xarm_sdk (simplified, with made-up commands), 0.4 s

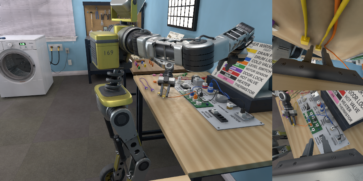R 415 -321 274, 26 52 -81, 90 -44 0, 28. L 306 7 18, -49 -56 -67, 76 -65 0, 28. Base. Camera -287 -957 515, 35 85 -39, 92 -38 0
right.set_servo_cartesian([415.1, -320.9, 273.8, 179.9, -35.5, 64.1])
right.set_gripper_position(216)
left.set_servo_cartesian([306.1, 6.7, 18.4, -179.9, 48.1, 49.3])
left.set_gripper_position(216)
base.move(0.0, 0.0, 0.0)

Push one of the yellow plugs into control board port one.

left.set_servo_cartesian([305.7, 6.1, 17.2, -180.0, 48.1, 49.3])
left.set_gripper_position(0)
